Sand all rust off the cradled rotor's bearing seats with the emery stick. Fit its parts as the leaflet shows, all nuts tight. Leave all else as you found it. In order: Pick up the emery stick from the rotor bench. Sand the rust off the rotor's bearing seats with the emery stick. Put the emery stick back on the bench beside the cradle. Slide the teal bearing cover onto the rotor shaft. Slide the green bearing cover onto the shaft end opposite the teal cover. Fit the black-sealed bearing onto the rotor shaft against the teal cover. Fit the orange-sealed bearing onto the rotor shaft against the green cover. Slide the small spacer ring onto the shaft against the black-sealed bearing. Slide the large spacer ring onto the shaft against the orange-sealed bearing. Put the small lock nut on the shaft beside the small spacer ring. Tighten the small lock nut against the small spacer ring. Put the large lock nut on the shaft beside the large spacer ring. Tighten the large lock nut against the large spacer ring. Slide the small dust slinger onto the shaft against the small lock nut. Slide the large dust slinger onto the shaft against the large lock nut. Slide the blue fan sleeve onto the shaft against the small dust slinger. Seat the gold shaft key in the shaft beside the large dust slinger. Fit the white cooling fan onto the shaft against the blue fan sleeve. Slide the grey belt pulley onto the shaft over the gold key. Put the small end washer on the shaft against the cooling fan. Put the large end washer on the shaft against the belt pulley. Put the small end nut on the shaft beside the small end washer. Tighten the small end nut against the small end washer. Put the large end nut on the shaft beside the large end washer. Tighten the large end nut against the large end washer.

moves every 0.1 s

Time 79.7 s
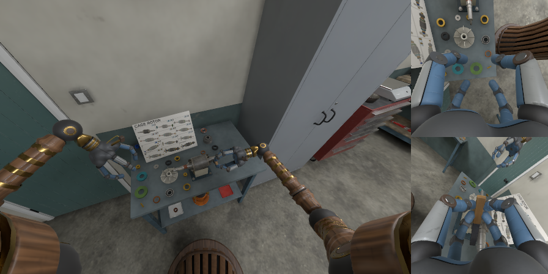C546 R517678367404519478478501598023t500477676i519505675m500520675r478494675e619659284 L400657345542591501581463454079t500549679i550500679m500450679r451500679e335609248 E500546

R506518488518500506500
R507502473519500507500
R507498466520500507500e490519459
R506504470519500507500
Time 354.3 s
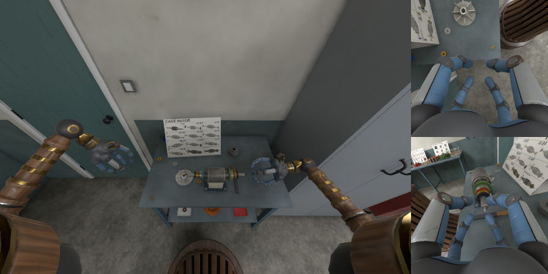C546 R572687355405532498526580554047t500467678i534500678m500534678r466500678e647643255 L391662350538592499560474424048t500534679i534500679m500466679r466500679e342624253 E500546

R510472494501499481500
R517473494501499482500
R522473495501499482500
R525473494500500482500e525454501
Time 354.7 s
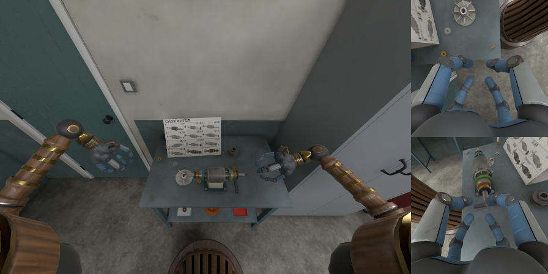C546 R579676353419558497547568556047t500467678i534500678m500534678r466500678e658626253 L391663350538592499560474424048t500534679i534500679m500466679r466500679e342624252 E500546

R526473493500500482500e523452501
R526473492501500482500e520452501
R524473492501500482500e517453501
R521472491500501482500
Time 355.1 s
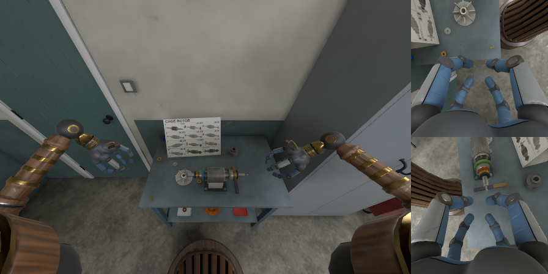C546 R591665350438578499564552556047t500467678i534500678m500534678r466500678e668604252 L391663350538592499560474424048t500534679i534500679m500466679r466500679e342624252 E500546

R519473491500501482500
R516478492500501485500
R511484494500500490500
R506492497500500495500
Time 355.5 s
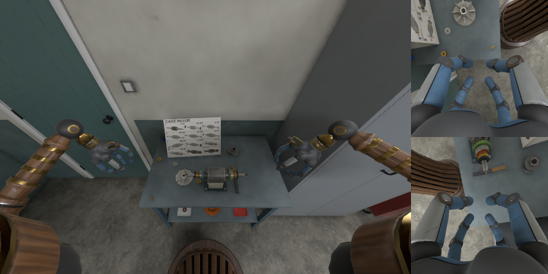C546 R599656348457590500575536555047t500467678i534500678m500534678r466500678e672588252 L391663351538592499560474424048t500534679i534500679m500466679r466500679e342624253 E500546

hold
R500500499
hold
R500499498
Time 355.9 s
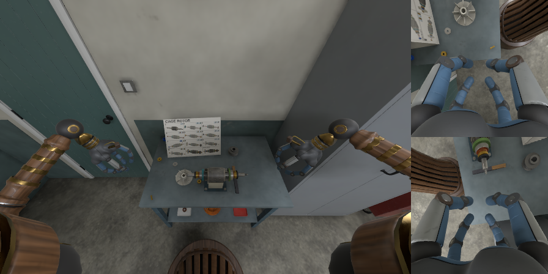C546 R599656347458591500576535555047t500467678i534500678m500534678r466500678e671588252 L391663351538592499560474424048t500534679i534500679m500466679r466500679e342624252 E500546

hold
hold
R499499498 L499500498
hold
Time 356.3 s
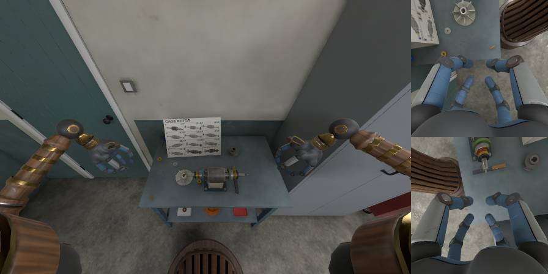C546 R599656347458591500575535555047t500467678i534500678m500534678r466500678e672588252 L391663350538592499560475424048t500534679i534500679m500466679r466500679e342624252 E500546

hold
L500499499
hold
B500500496
B500500484
B500500467
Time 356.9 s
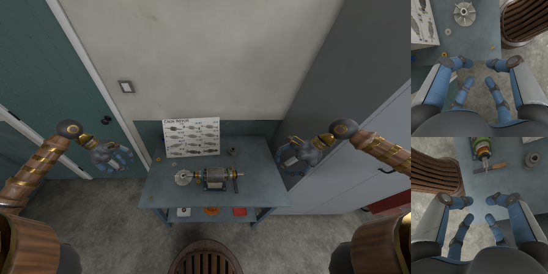C546 R599656347458591500575535555047t500467678i534500678m500534678r466500678e672588251 L391663350538592499560474424048t500534679i534500679m500466679r466500679e342624254 E500546

B500501452
B500501441
R501500499500500500500 B501501435
B501501435
